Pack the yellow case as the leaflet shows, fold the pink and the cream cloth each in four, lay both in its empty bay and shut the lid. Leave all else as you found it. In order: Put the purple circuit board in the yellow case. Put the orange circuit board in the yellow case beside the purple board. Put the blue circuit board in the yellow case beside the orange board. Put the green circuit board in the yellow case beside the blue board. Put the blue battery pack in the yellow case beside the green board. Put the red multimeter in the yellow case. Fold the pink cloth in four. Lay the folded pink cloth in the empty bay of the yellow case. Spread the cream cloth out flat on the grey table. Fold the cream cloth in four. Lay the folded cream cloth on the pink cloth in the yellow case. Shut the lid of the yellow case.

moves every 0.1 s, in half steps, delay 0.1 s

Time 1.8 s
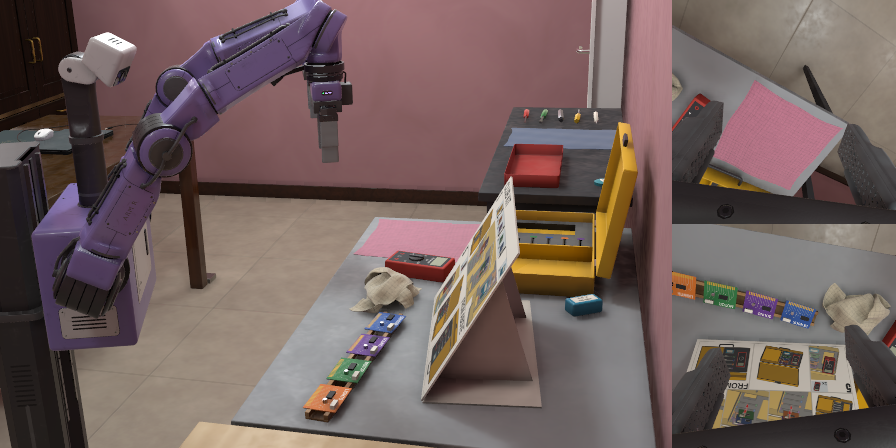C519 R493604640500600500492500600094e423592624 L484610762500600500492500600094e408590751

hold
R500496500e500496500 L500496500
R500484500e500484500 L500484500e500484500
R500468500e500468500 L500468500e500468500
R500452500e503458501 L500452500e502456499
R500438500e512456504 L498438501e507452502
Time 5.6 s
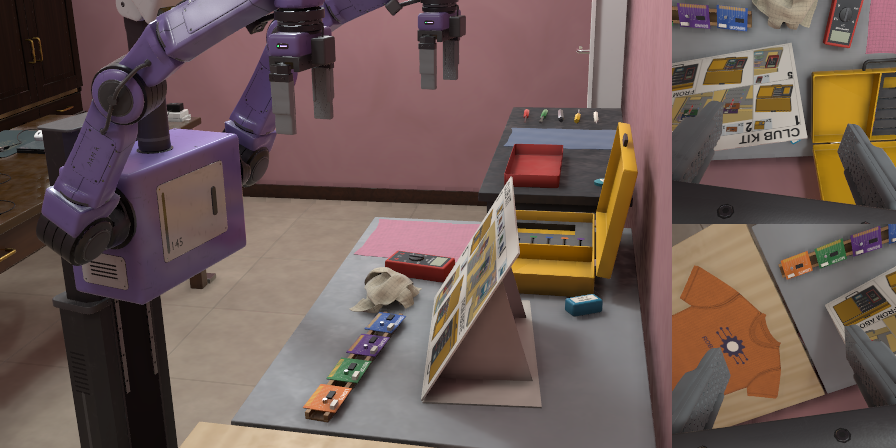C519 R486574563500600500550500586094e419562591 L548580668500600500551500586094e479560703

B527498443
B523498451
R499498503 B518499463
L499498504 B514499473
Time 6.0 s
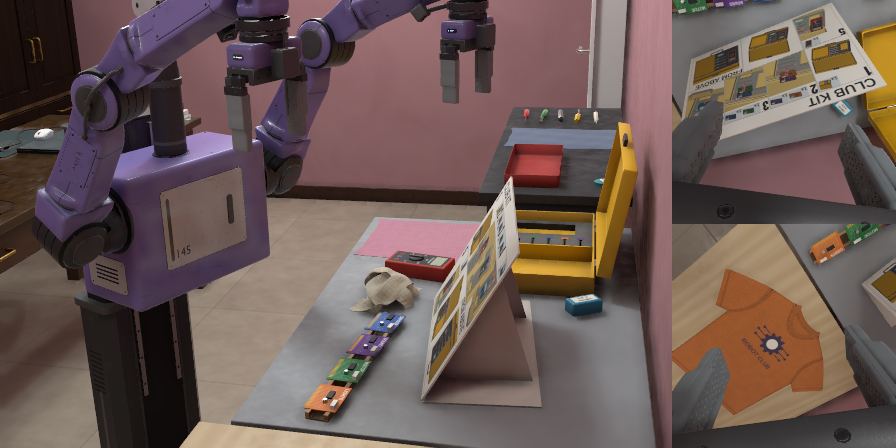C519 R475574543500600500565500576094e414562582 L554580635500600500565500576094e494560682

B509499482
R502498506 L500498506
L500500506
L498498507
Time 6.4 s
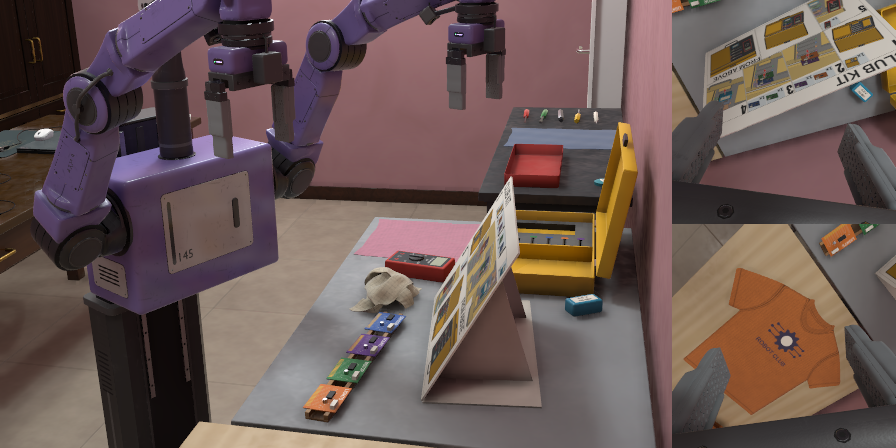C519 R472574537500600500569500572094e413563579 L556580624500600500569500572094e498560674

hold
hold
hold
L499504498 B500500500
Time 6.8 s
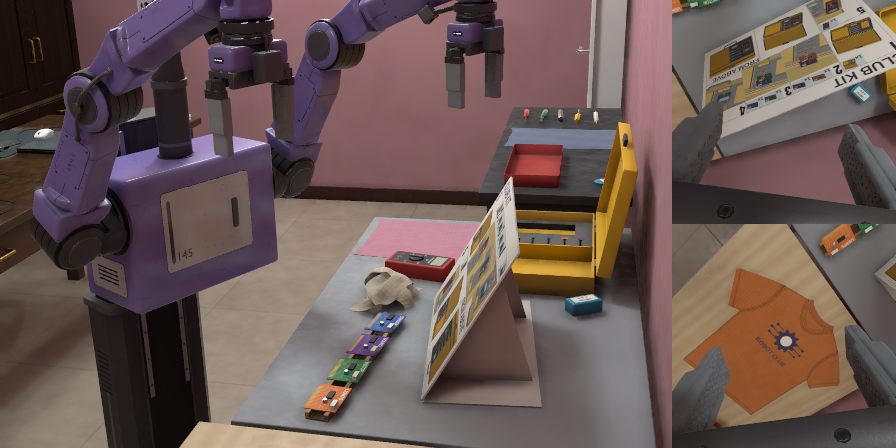C519 R472574538500600500569500573094e413563579 L556580626500600500569500572094e497560675

L497518499506504504500
L495548498516510509500
L489588493529520517500
L479630494543530526500
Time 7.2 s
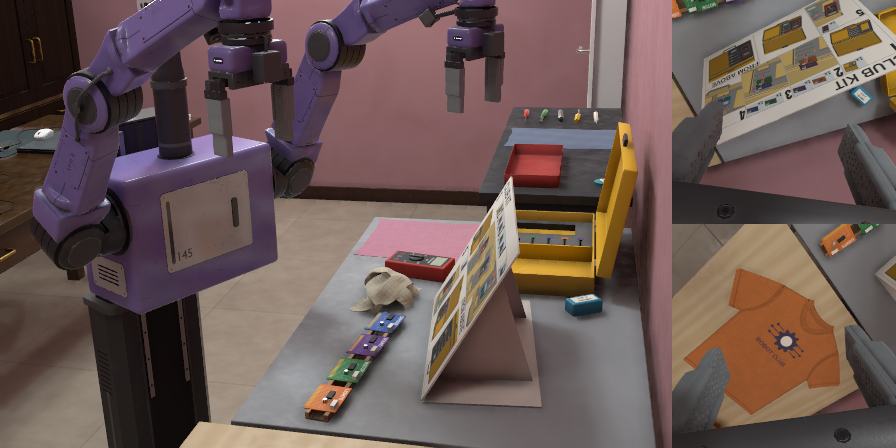C519 R471574538500600500569500572094e413563579 L555583625498600503571499571094e498561674

L466666501555538536500
L451700512563540548500
L433726521565532554500e554560448
L420730519557514548500e579572471
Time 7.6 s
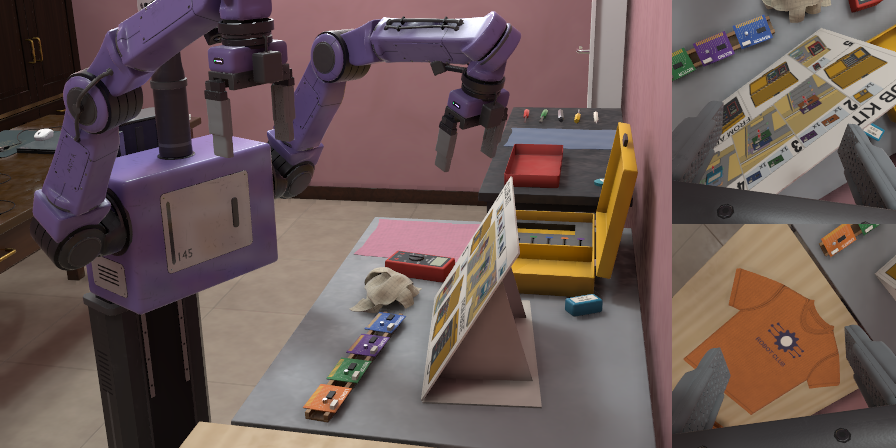C519 R472574537500600500569500572094e413563579 L550610625483592534584496554094e501565666

L410710514542498536500e597578500
L401678508531488521500e602582520
L394648505521484512500e599588536
L388622500512480504500e594594546
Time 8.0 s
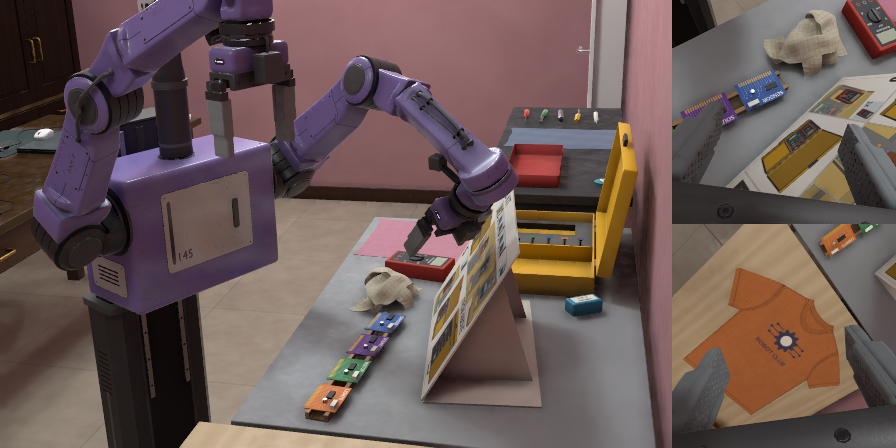C519 R472574537500600500569500573094e413563579 L535647628464571560586501550094e516578663

L391598497504476499500e587598557
L401574496498472494500e577598565
L413552494492468490500e566598570
L428534493489462487500e554592577
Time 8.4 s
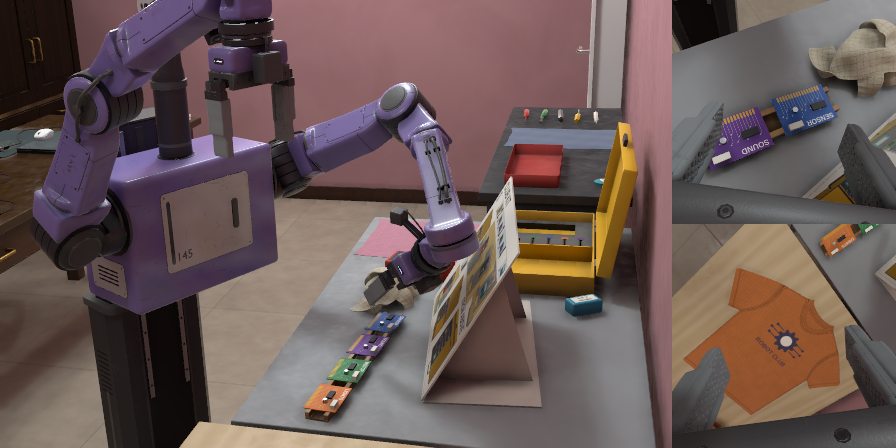C519 R472574537500600500569500572094e413563579 L517666628456567560580498560094e531595671

L446518489486458484500e542586579
L462506488484456484500e531578578
L477498489484454484500e521566575
L489494491487456486500e514552571
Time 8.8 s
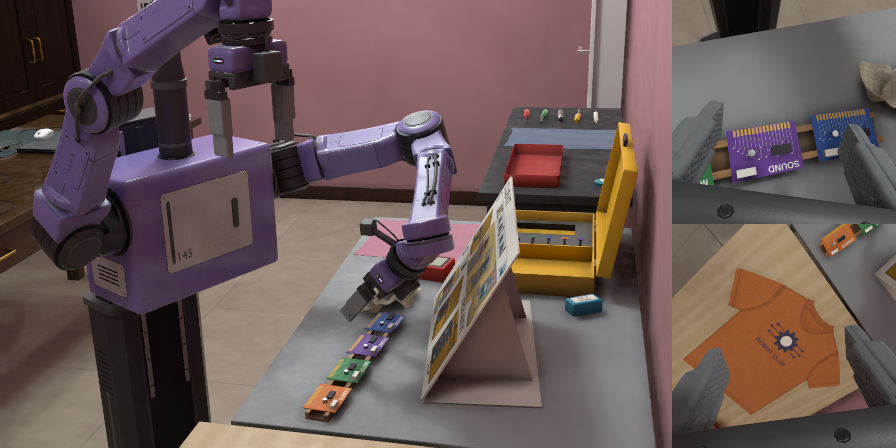C519 R472574537500600500569500572094e413563579 L506671627451575544564497577094e539610684

L497492492487460487500e508542561
L502492493490468489500e504532549
L502494495493476492500e502522535
L501496497496486495500
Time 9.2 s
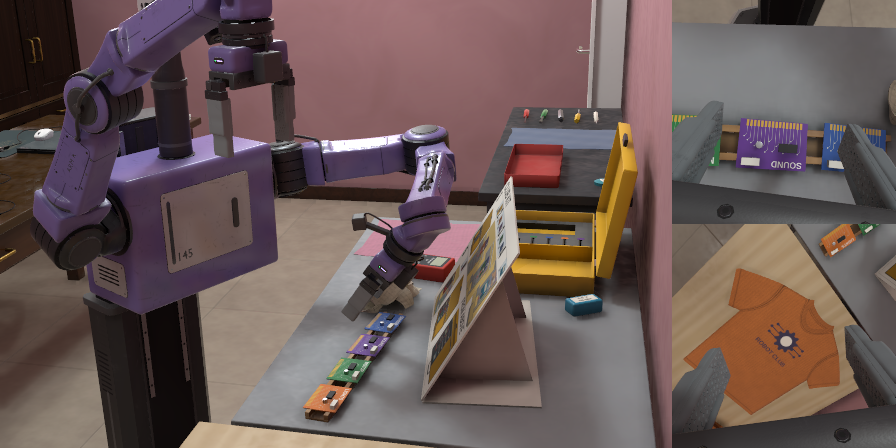C519 R472574538500600500569500573094e413563579 L505670625449582525543499590094e541618695

hold
hold
L502500499500498500494
L504506499
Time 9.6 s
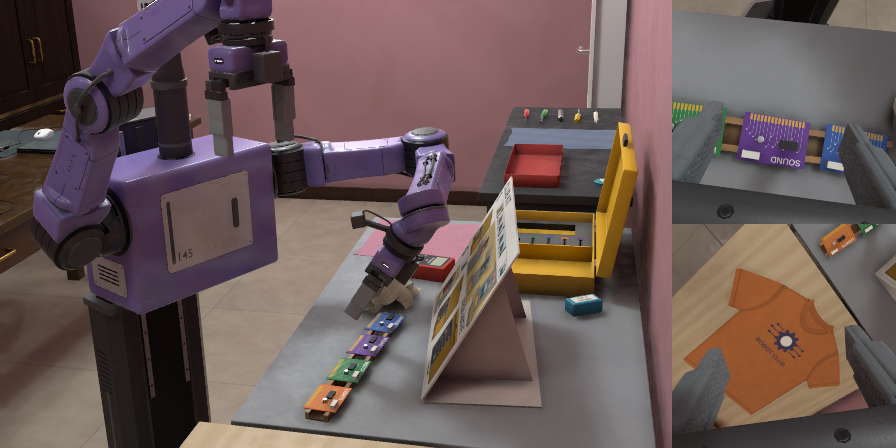C519 R472574537500600500569500572094e413563579 L505669625449584520537500593094e541619697

L508514497500500500500
L513528495e502518493
L516542492e501524491
L522550490e501528491
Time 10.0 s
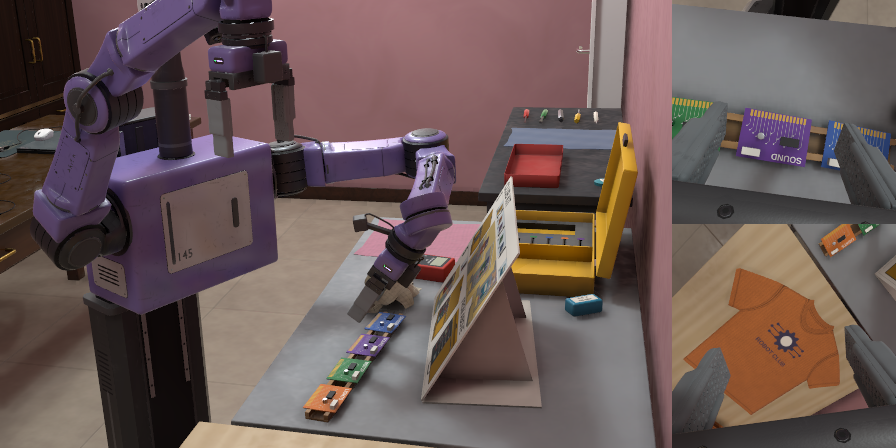C519 R472574538500600500569500573094e413563579 L506672624449584520537500593088e541620697

L524554490
L526556489
L524556490
L520552491
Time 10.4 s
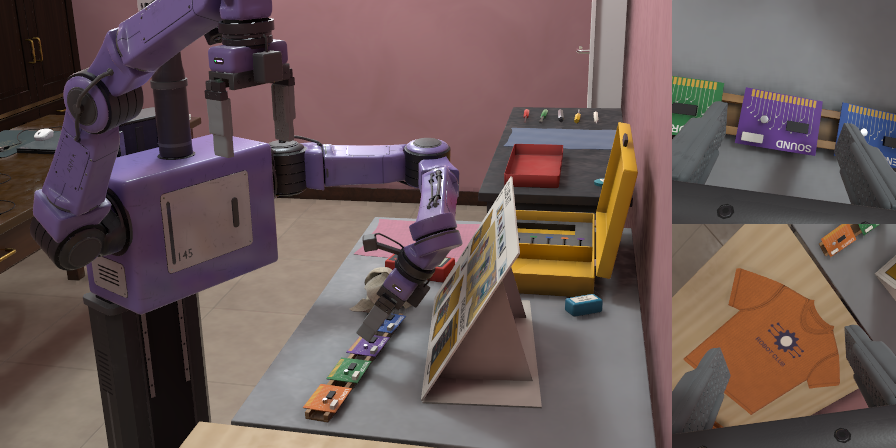C519 R472574537500600500569500572094e413563579 L510681623449584520537500593088e541625695

L514544493
L507534496
L504522499
L500512500e499514503
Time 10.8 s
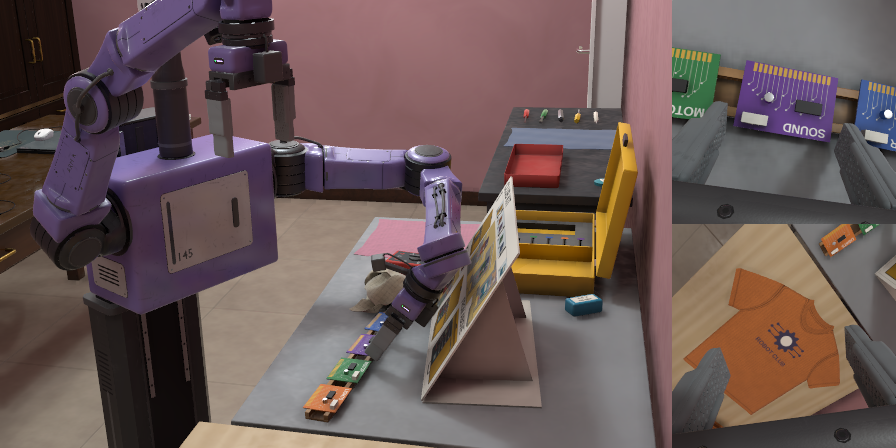C519 R472574537500600500569500572094e413563579 L513689621449584520537500593088e541628693

Le499510504
hold
L500500500500500500494
hold
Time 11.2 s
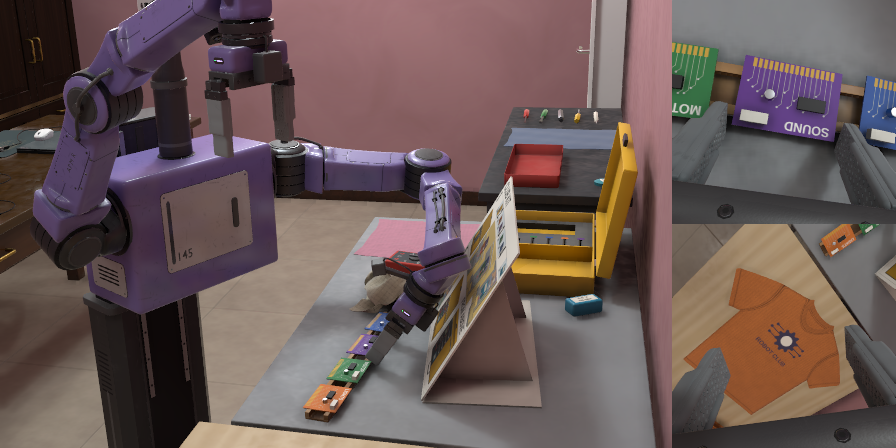C519 R472574537500600500569500573094e413563579 L513690621449584520537500593088e541630693

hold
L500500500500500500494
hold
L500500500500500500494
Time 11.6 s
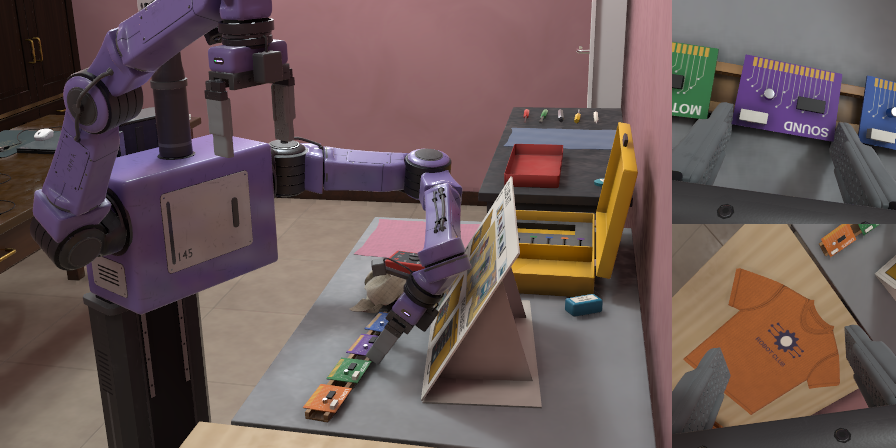C519 R472574537500600500569500572094e413563579 L513690621449584520537500593080e541630693

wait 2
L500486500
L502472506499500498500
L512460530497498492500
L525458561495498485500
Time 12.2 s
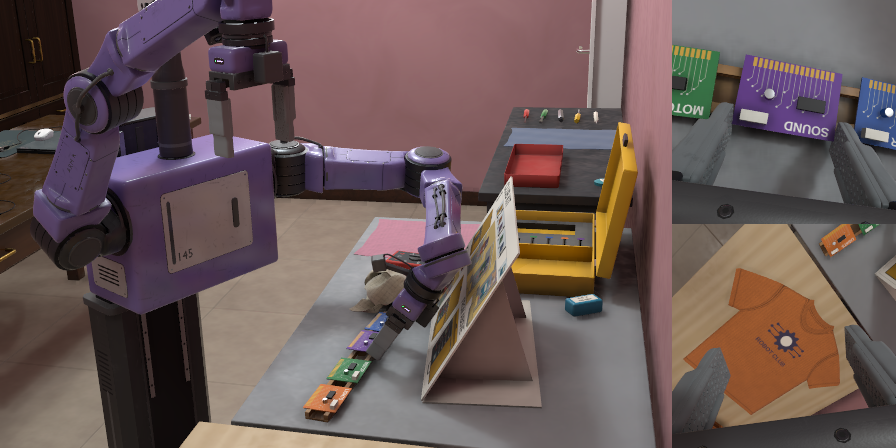C519 R472574537500600500569500573094e413563579 L513688622450584520537500593079e541629693

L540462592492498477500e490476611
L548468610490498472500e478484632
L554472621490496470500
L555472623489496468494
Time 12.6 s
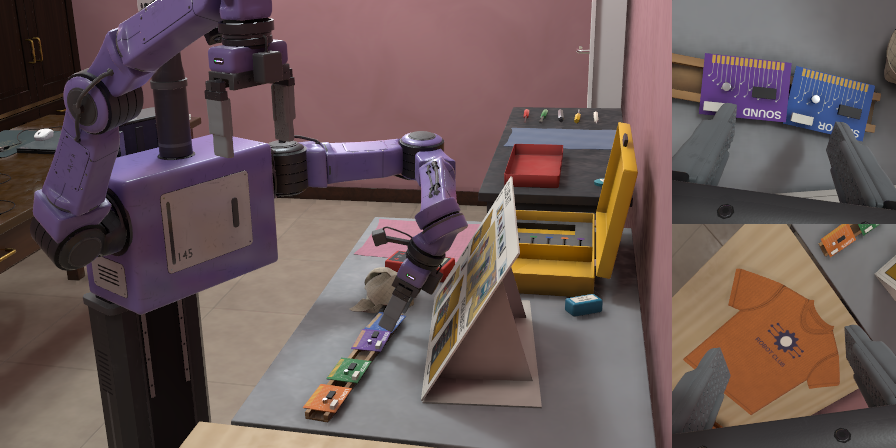C519 R472574538500600500569500572094e413563579 L520681637462591514535501594074e540624710

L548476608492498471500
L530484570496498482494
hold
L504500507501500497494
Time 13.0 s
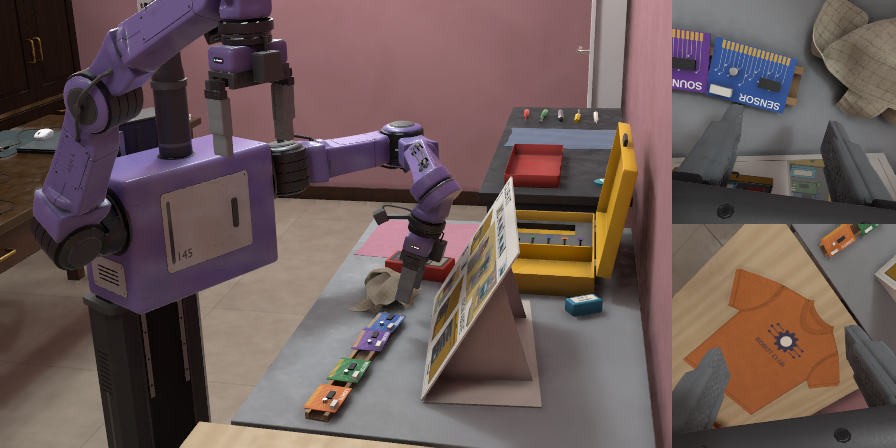C519 R471574538500600500569500572094e413563579 L528677653475597508533501594064e531623731

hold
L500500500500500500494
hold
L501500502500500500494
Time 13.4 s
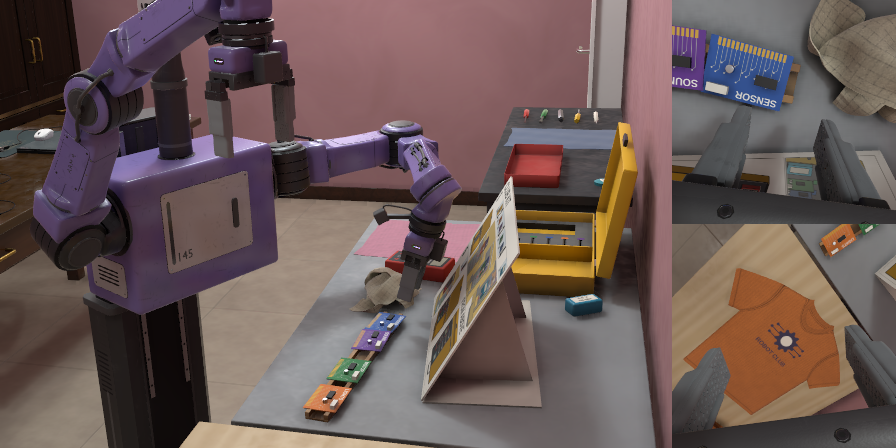C519 R472574537500600500569500572094e413563579 L528678654476597508533500594052e531623732

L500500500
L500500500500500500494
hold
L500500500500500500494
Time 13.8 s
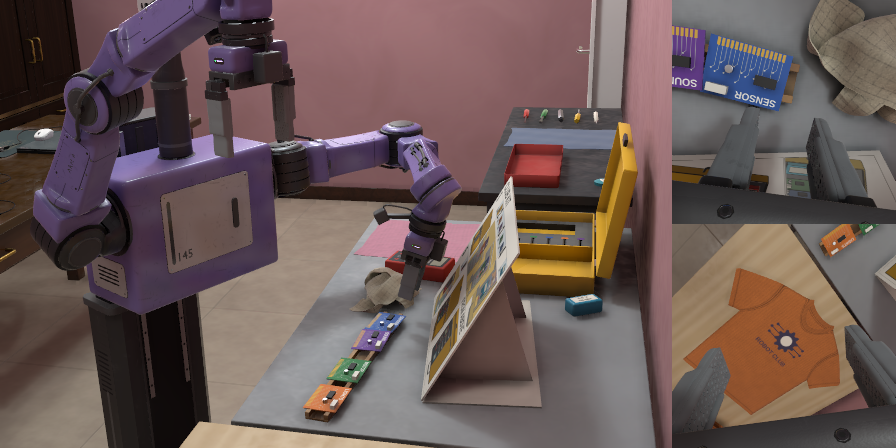C519 R472574537500600500569500573094e413563579 L528678654476597508533500594040e531623732

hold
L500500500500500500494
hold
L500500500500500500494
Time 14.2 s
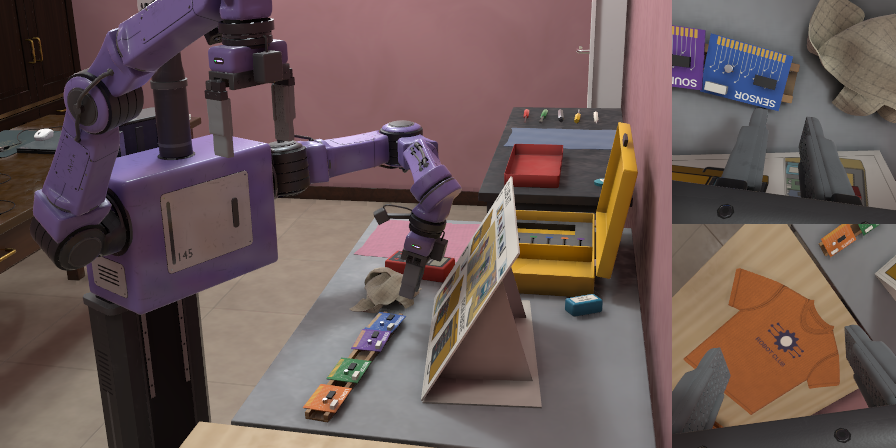C519 R472574537500600500569500573094e413563579 L528678654476597508533500594028e531623732

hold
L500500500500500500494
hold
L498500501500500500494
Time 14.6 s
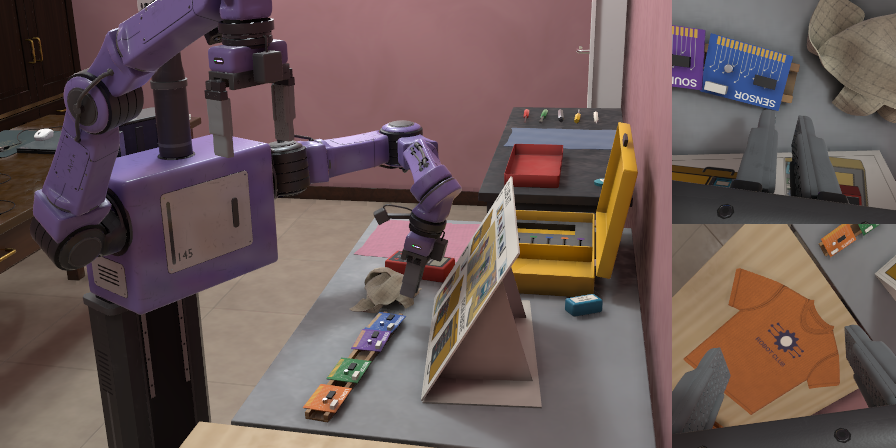C519 R472574537500600500569500573094e413563579 L528678654476597508533500594016e531623732

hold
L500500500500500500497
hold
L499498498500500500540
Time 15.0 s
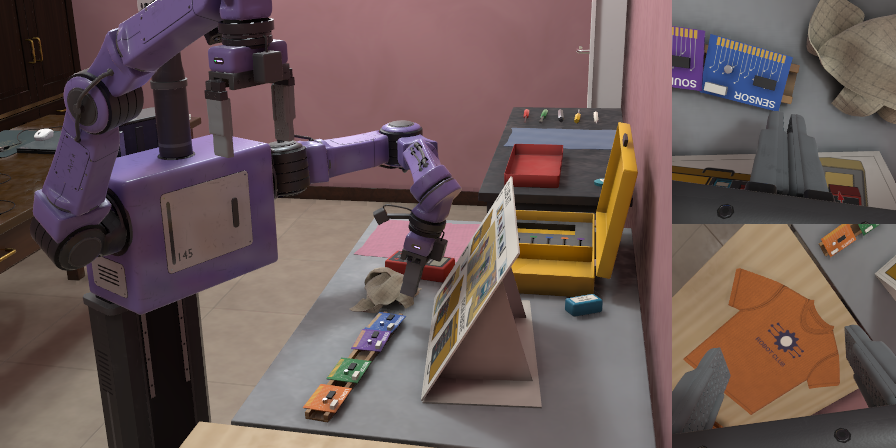C519 R472574537500600500569500573094e413563579 L528678654476597508533500594005e531623733

L490500491501500504540
L478504478503500508540
L457510455505498515516
L434514432508496523500
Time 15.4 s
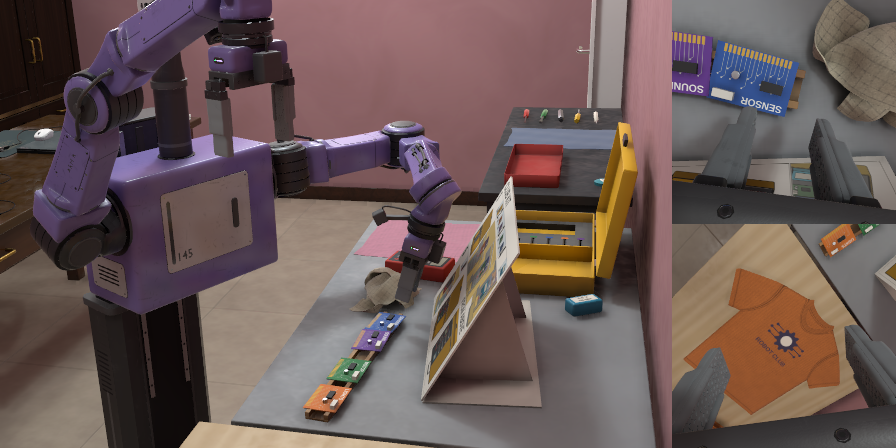C519 R472574538500600500569500573094e413563579 L526678652473596509533500594045e532623731

L420516415510496530500
L414516409509496533500e538510394
L418518414508496531500e529518399
L428524425507496527500
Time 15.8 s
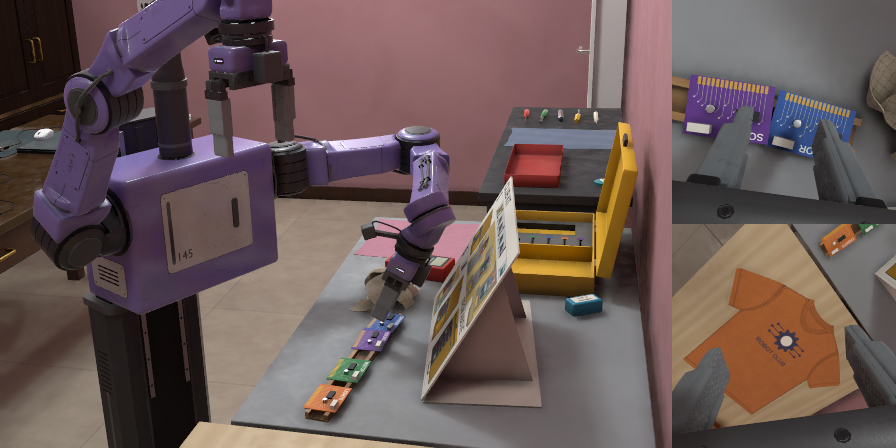C519 R472574537500600500569500572094e413563579 L512681638457589514531500595050e538623715

L451530449504496518500
L474534475
L491528492
L497520499
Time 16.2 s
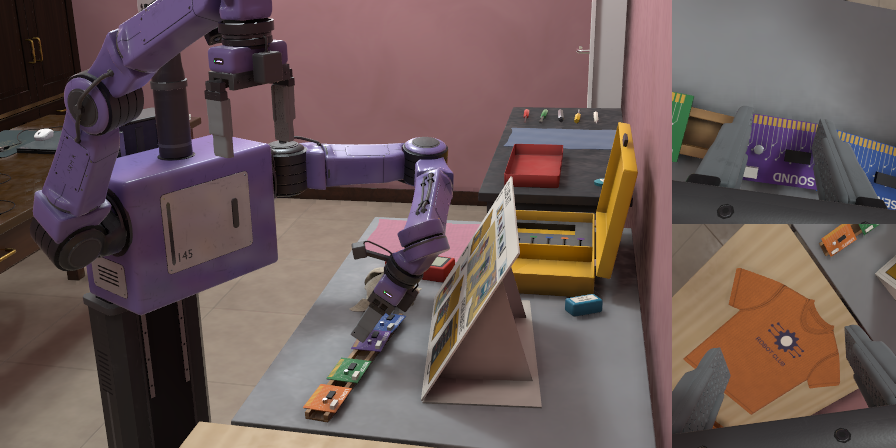C519 R472574537500600500569500573094e413563579 L504686629448584516529500596050e541626703

L499510498500502500500
L498504494
L498504488500504500500
L496504482500506500500
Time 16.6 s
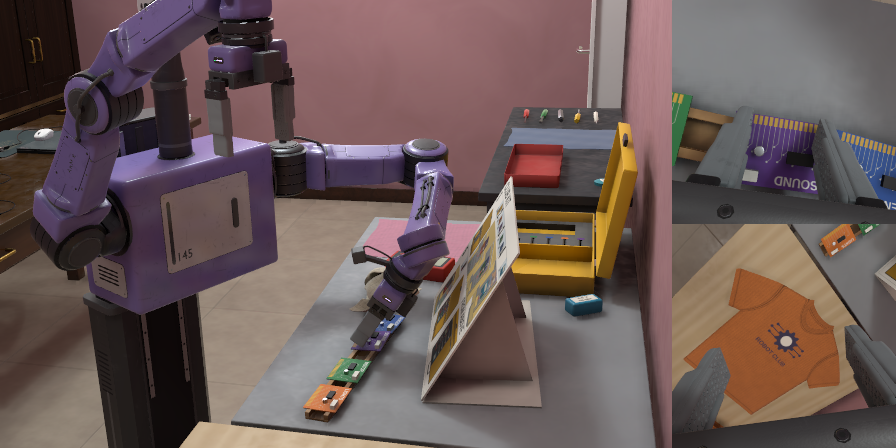C519 R472574538500600500569500573094e413563579 L504687629448584516530500595050e541627702

L495504479500508500500
L494504477500508500500
L495504480500508500500
L497502486
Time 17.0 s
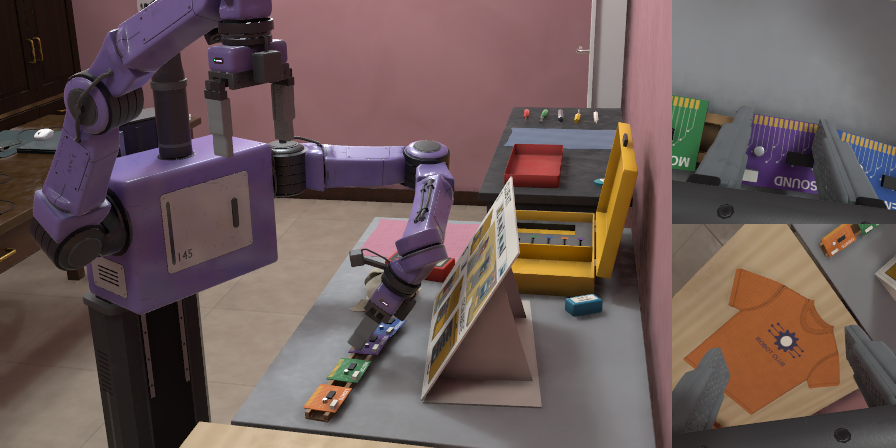C519 R472574538500600500569500573094e413563579 L503687625449584519534500594050e541627698

L499494492e499504492
L502482495500502500538
L525470493
L551462489
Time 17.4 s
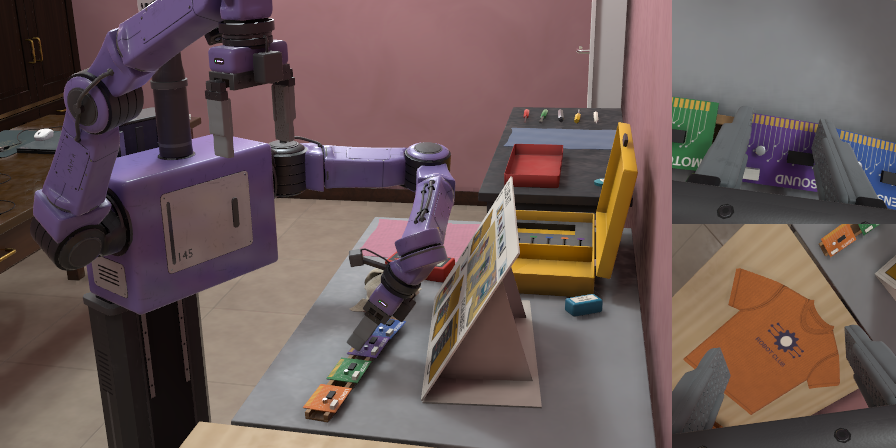C519 R472574537500600500569500573094e413563579 L503686624449584520536500593064e541627695

L561464487
L555472488
L535484492
hold
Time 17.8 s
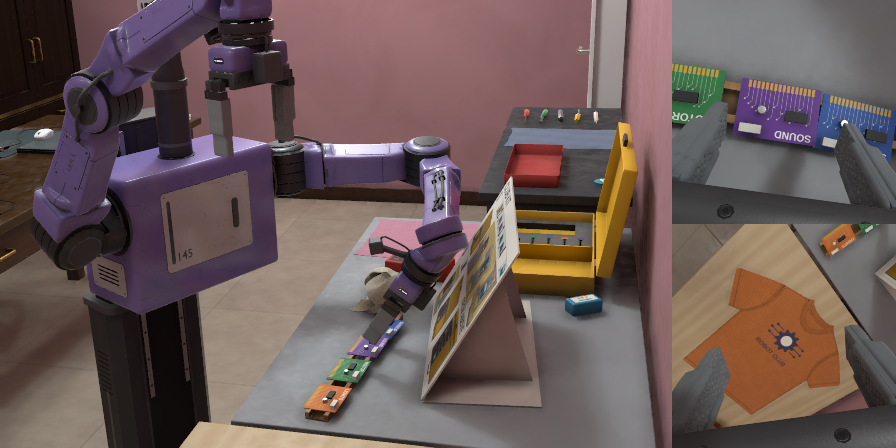C519 R472574537500600500569500573094e413563579 L513680622449584520536500593088e541623694

hold
hold
hold
L499502515499500498494e500508517
L495504535499502498500
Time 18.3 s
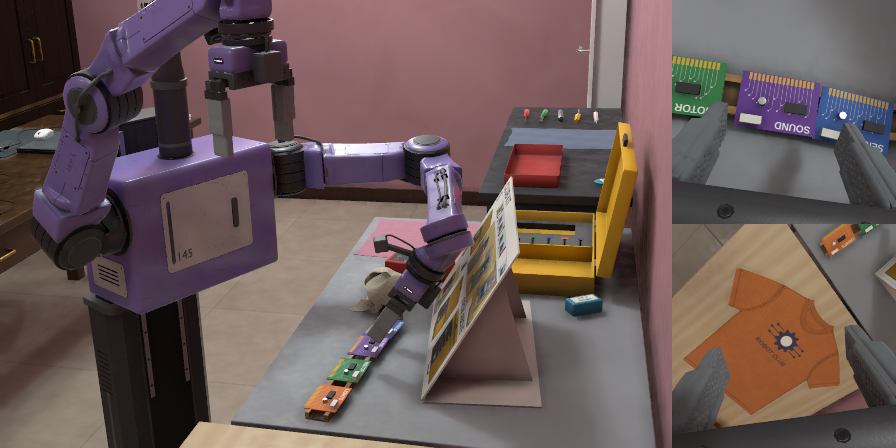C519 R472574537500600500569500573094e413563579 L514680621449584520536500593088e541623694

L492508568499506498494
L488510595499510498500
L488516601499510498494
L486522589500508500500
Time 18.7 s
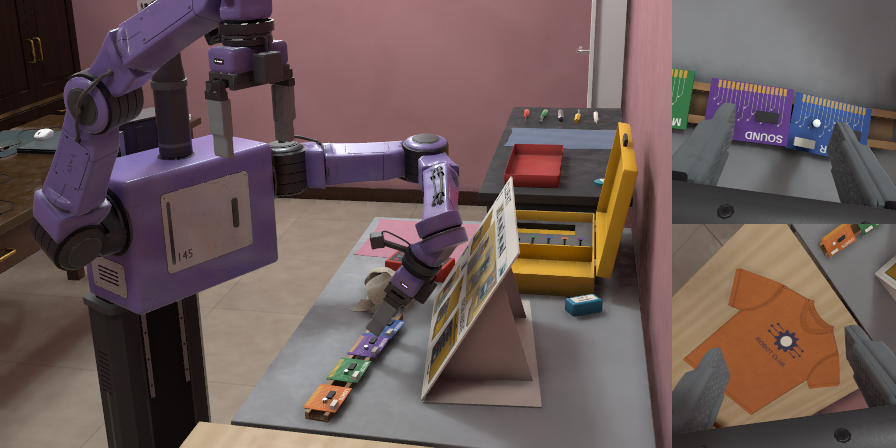C519 R472574537500600500569500572094e413563579 L513681631451585521539500592076e541624703

L490530558500506500494e488516551
L495534529
L499528509500502500494
L501518502
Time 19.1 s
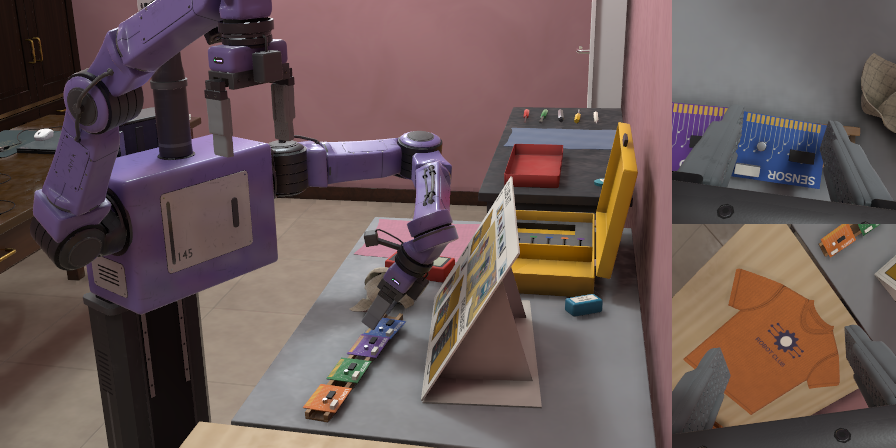C519 R472574538500600500569500572094e413563579 L511686643452585522542500591064e539626713

L501508502500500500494
L499504504500498500500
L499502511500496500500
L499502515500492500500
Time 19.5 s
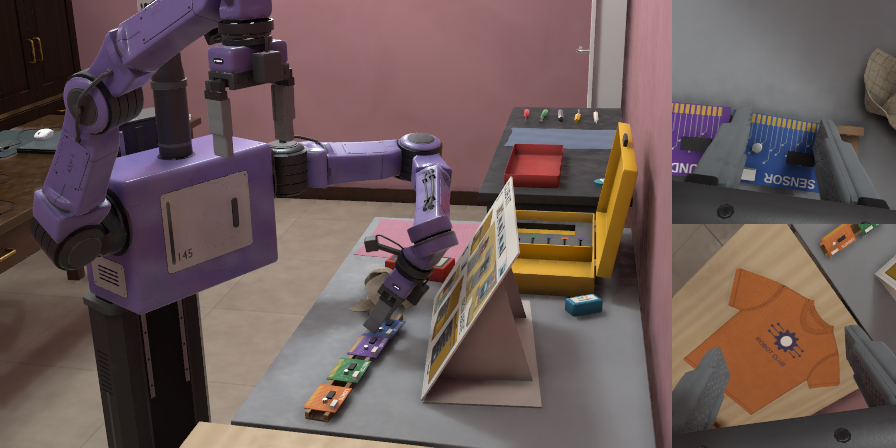C519 R472574537500600500569500572094e413563579 L511688643452585522542500591052e539626714

L500502517500492500500
L500502517500490500500
L499502515
L499500511500494500500
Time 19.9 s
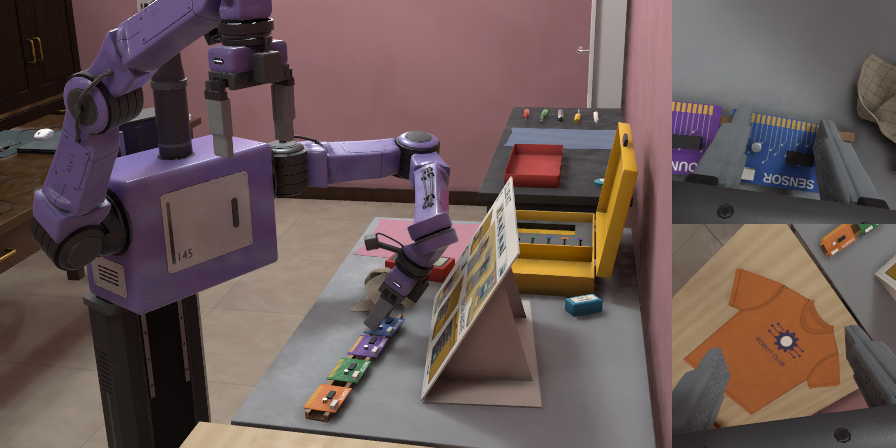C519 R472574537500600500569500572094e413563579 L511688646451585520538500592051e538626717

L500494506
L501484502500498500537
L501470489
L503464472
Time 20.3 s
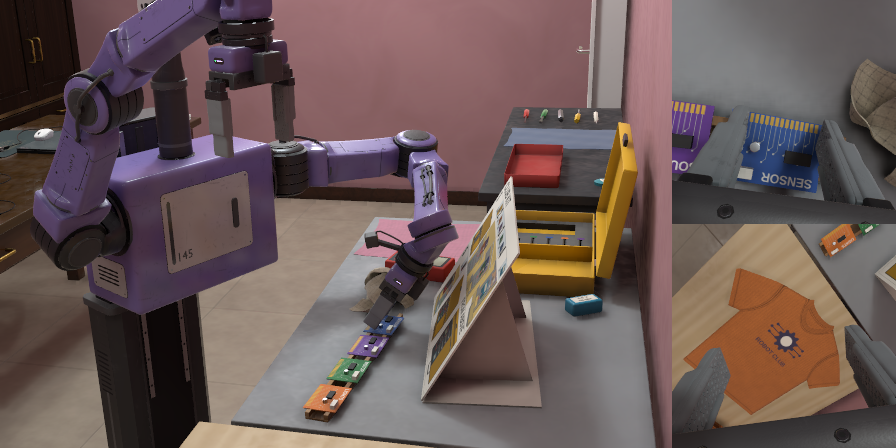C519 R472574538500600500569500573094e413563579 L511687647451585519536500593072e537626720

L505468439501500502500
L509478410e524498409
L511486390e522500391
L509490391501500502500e516502391
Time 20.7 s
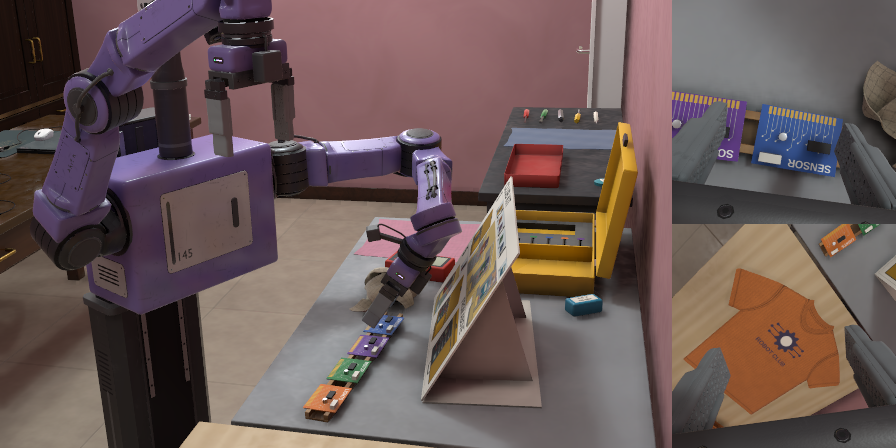C519 R472574538500600500569500573094e413563579 L512681639450585519536500593089e539624711

L507492409
L503494435
L503498465
L501500485
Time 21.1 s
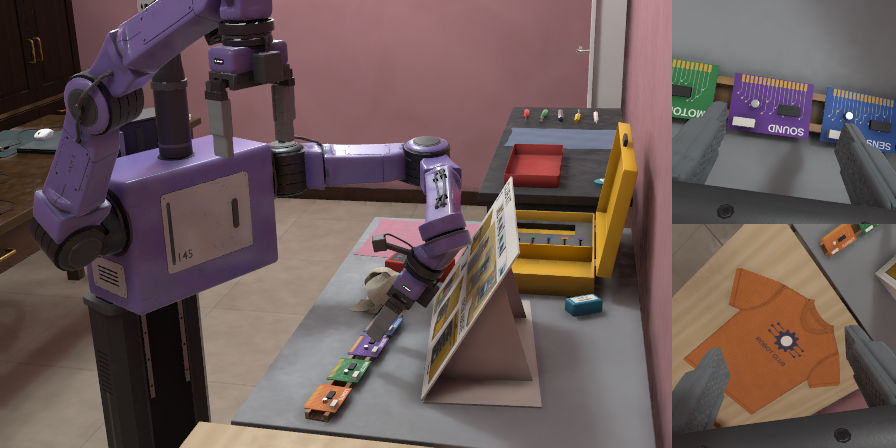C519 R472574537500600500569500573094e413563579 L514680622449584520536500593089e541624695

hold
hold
hold
L498506501500500500496
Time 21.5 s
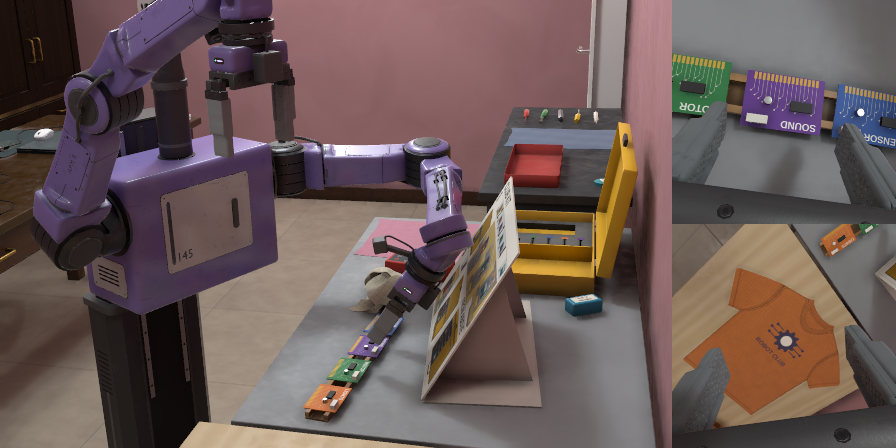C519 R472574537500600500569500573094e413563579 L514680620449584519536500593089e541624693

L498516501
L494530502
L494540502500498500500
L494538500
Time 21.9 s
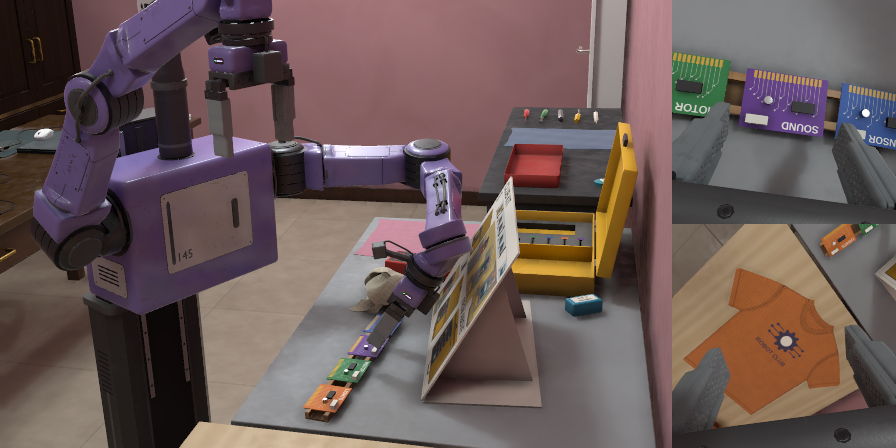C519 R472574537500600500569500573094e413563579 L513683620449584519536500593085e541624693

L494530500
L496518499
L498508501e499512498
hold
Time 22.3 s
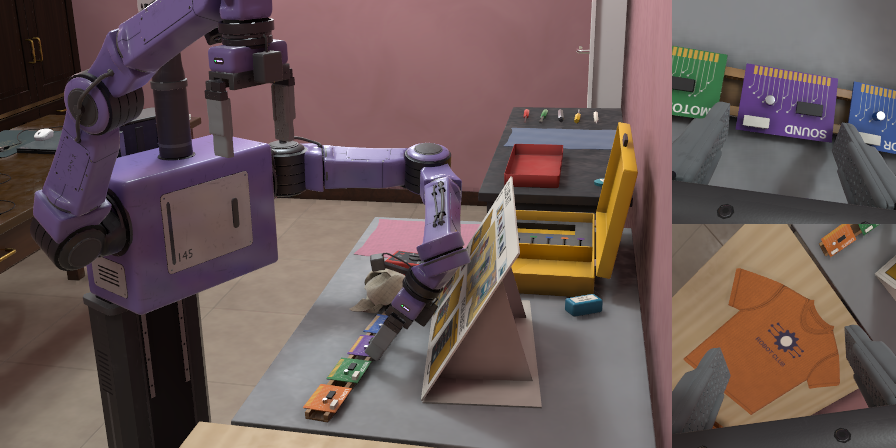C519 R472574537500600500569500572094e413563579 L512688620449584519535500594085e541627693

hold
hold
L501500502
L501502502
L501506502
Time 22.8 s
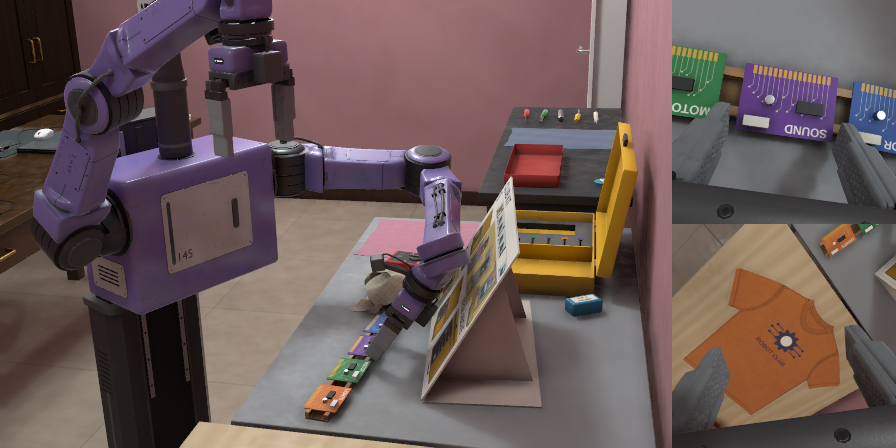C519 R472574537500600500569500572094e413563579 L512688620449584519535500594085e541628693

L501510502
L500512500
L500510500
hold
